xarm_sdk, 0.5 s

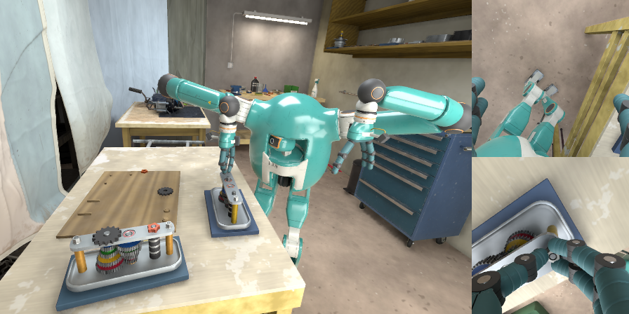R 367 -193 127, 1 0 -100, -100 1 -1, 0, tips 0 -10 145, 12 6 146, -12 8 146. L 358 231 218, 0 0 -100, 69 -73 0, 126, tips 0 75 145, 12 -74 147, -12 -74 147. Base. Camera 1170 75 503, -90 -26 -36, -30 95 7
right.set_servo_cartesian([366.7, -193.2, 127.0, -179.6, 0.1, -90.4])
right.set_gripper_position(2)
right.move_thumb(0.0, -10.5, 144.7)
right.move_index(11.5, 5.9, 145.8)
right.move_middle(-11.5, 7.9, 146.3)
left.set_servo_cartesian([358.2, 230.7, 217.6, -179.8, -0.2, 43.3])
left.set_gripper_position(850)
left.move_thumb(0.0, 75.1, 145.4)
left.move_index(11.5, -74.1, 146.5)
left.move_middle(-11.5, -74.1, 146.5)
base.move(0.0, 0.0, 0.0)

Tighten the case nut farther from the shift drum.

right.set_servo_cartesian([365.6, -195.7, 126.9, -179.6, 0.5, -146.1])
right.set_gripper_position(0)
right.move_thumb(0.0, 5.8, 136.8)
right.move_index(11.5, -6.3, 139.8)
right.move_middle(-11.5, -7.4, 139.3)
left.set_servo_cartesian([358.3, 230.7, 217.5, -179.8, -0.2, 43.3])
